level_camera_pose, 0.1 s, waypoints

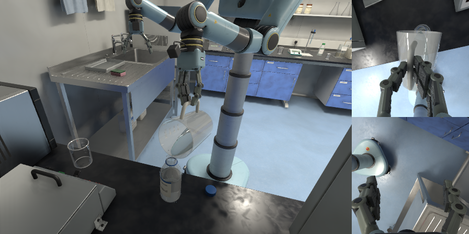R -180 209 963, 4 97 -22, -98 0 -18, 104. L 51 240 496, 3 94 -34, -82 22 52, 11. Camera 557, 2 51 86, 100 -4 0
R455552491504597478402500482104 L513560374503594466418522552011

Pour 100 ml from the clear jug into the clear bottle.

R455552491504597478401500483104 L513560374503594466417521552000
